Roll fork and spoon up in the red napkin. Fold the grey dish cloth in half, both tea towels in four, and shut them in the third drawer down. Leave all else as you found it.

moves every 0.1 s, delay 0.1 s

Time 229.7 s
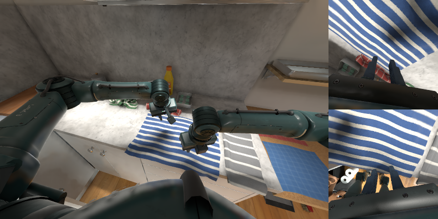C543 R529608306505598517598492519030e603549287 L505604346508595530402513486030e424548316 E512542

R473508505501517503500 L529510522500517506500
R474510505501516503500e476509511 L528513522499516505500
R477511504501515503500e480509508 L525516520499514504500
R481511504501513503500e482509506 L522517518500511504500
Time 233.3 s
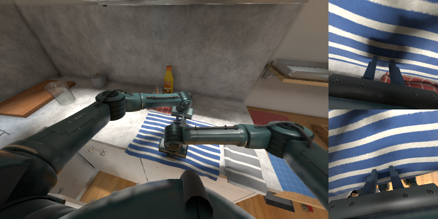C543 R512630309505598518597500475030e584565292 L528630364507597525403500526030e458560318 E512542

hold
L499505501500500501495
R500503500500500500495
L499504500500499501495
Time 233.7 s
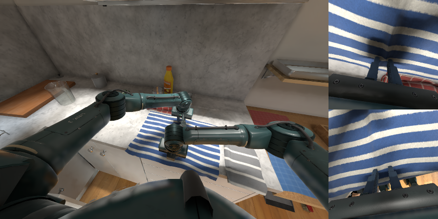C543 R512630309504598518597500475021e584566292 L528630364507596526403500526021e458560318 E512542

R500503500499500500495
L499505500499500500495
R500503500500500500495
L498504501500500500497
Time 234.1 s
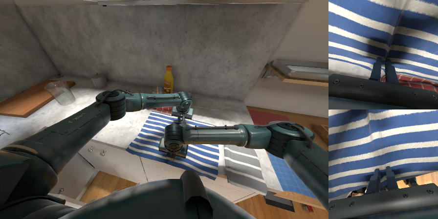C543 R512630309504598517597500475012e584566292 L528630363507596525403501526011e458560318 E512542

R500503500500500500497
L499505501500500501497
R500503500500500500497
hold
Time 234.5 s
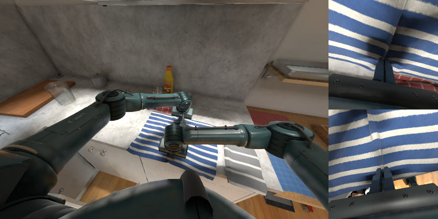C543 R512630309504598518597500475002e584566292 L528630364507596526403500526002e458560318 E512542

L499504500
hold
R501503500499500500500
L500505500
hold
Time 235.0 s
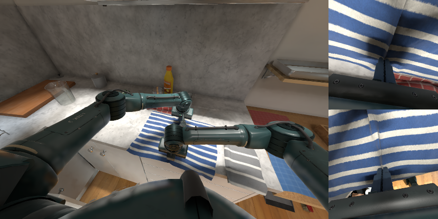C543 R512630309504598518597500475002e584566292 L528630364507596526403500526002e458560318 E512542

hold
hold
R501504500
L499504500
R501503500
L500505500
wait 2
R501494500 L500496500499500499500
R501485500499500499500 L500487500
R501478500 L501479500499499499500
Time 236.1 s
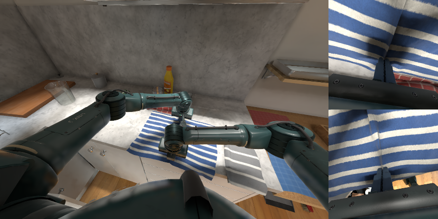C543 R512629309504598517597500475002e584565292 L528629363507597525403500526002e458559318 E512542

R502477499499500499500 L502477499
R503476499 L502476500499500499500
R503476499499500498500 L502476500499500498500
R503474499 L502474499
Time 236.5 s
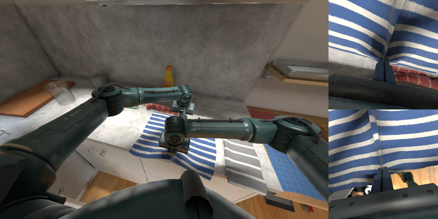C543 R513619309506599516597499475002e585561293 L529620363508597524403502525002e456555319 E512542

R504473498500500498500e500481504 L504474498499500498500
R508471498500501497500e502481503 L507471498499500498500
R510470497500500496500e503482502 L509470498499500497500
R512469496500500496500e504477502 L512469497499500497500
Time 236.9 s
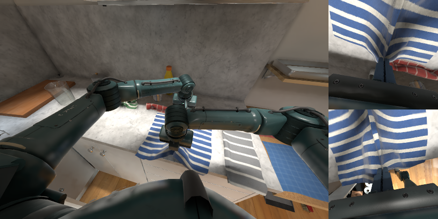C543 R515608308509598516597495475002e585554295 L530609363511597523403505525002e455550320 E512542

R515468496501500496500e509468501 L515469496499500496500e506485500
R518469495501500496500e511464498 L517469495499500496500
R520470494501500496500e511460495 L519469495500500496500
R520474493500500496500e511463493 L520474494499500497500
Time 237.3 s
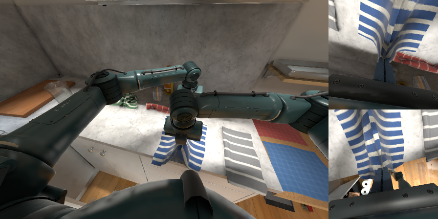C543 R521595307515597518596490475002e589542295 L536595361516596522404511525002e458544320 E512542

R520476494500500495500e512464491 L521476495499500496500
R522478494500500495500e513473490 L521478495500500496500
R523481493500500495500e514481489 L521481494500500496500
R523483493501499496500e515480487 L523482494500499495500
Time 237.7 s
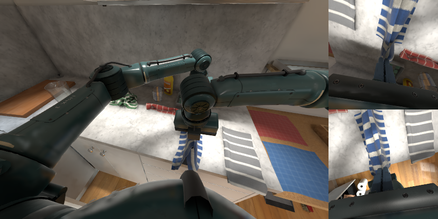C543 R530584304521596519595484475002e594527291 L545585359521595521404516525002e463539319 E512542

R524484493501499496500e514478485 L523484494500499495500
R524486493500500496500e515480484 L523485494500500496500
R524488492500500496500e514481483 L523488493500500496500
R523489493500500496500e515480482 L523489494500500496500
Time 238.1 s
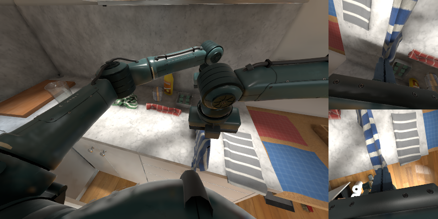C543 R540577302526594520595479476002e601519285 L554577356527594521405522524002e470536318 E512542

R522491493501500496500e514487484 L523490495501500497500
R522492493500500496500e515494485 L522491495501500497500
R521493494500500497500e514497486 L520493495500500497500
R513496496 L513496497
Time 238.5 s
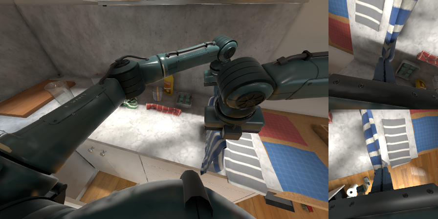C543 R550573299531593521593474475002e608513278 L564573354531593521407526524002e478534315 E512542

R505499499500500499500
R500500500
hold
hold
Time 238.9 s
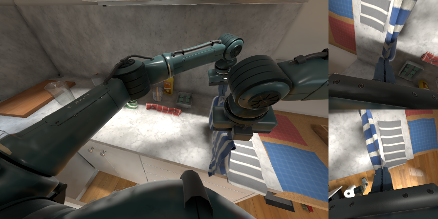C543 R554572298533592521593472476002e610513276 L568572353533592521407528524002e481534314 E512542

hold
hold
hold
hold
